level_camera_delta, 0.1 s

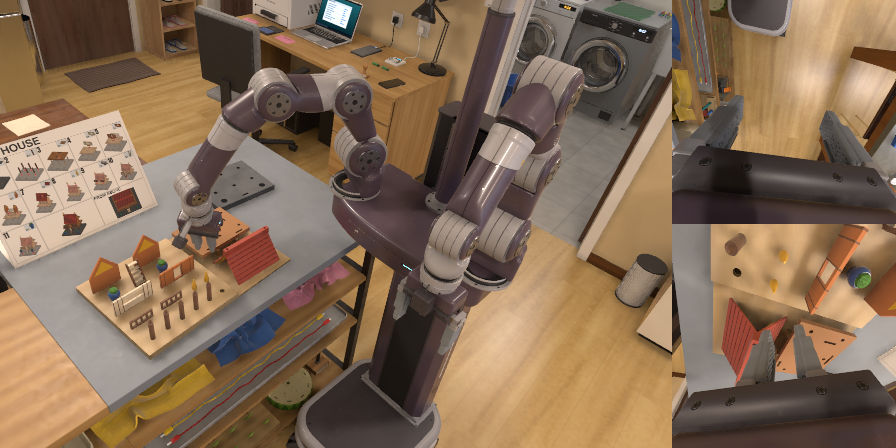R -234 890 979, 3 96 26, -99 0 12, 26. L 239 715 608, -1 100 0, 71 0 -70, 94. Base. Camera 1013, 7 63 78, 99 -11 0

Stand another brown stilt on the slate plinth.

R513505447499502500500 B500500500
